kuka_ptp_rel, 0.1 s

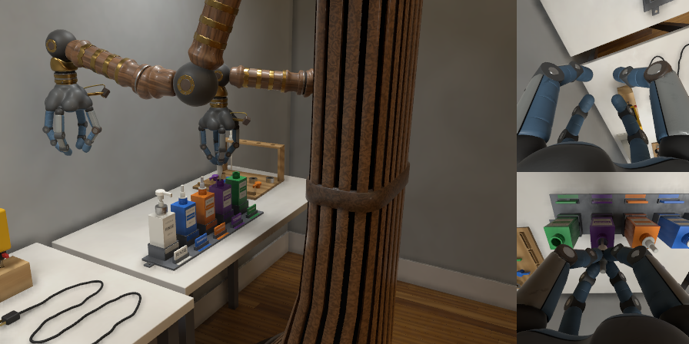R joints -36 -11 4 107 2 -95 -13, 397 -46 235, 0 1 -100, 71 71 1, 10, tips 0 -15 178, 15 0 179, 0 15 179, -15 0 179. L joints 32 14 -22 95 6 -107 17, 614 363 340, 0 -1 -100, -91 -43 0, 50, tips 0 35 178, 34 0 179, 0 -35 179, -35 0 179. Torso joints 748. Base. Camera -549 1271 698, 49 -82 -30, -86 -52 0

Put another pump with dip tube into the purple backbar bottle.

R: PTP_REL {A1 0.05, A2 0.07, A3 -0.04, A4 -1.26, A5 -0.01, A6 1.19, A7 -0.05}
R: GRIP(0.0)
L: GRIP(50.7)
